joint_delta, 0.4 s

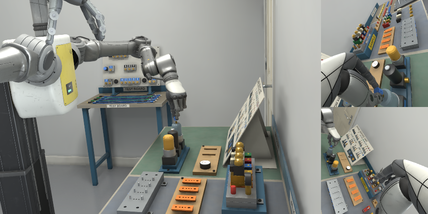R joints 156 134 -97 120 -65 107 -172, 264 -422 522, 0 0 -100, 94 34 0, 104, tips 9 -10 133, 25 112 135, 7 113 135, -11 113 131. L joints 71 59 -82 130 62 -43 24, 523 58 166, 0 0 -100, -35 94 0, 2, tips 17 -38 134, 18 -64 135, 7 -49 68, -11 -46 61. Torso joints 809. Base. Camera 464 -1282 535, 0 97 -24, 100 -2 -8

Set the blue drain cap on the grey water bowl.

Rt500500500i500500500r500500500 L489501500504470499506498t502484495i502516494m500500500r500500500 B500500500
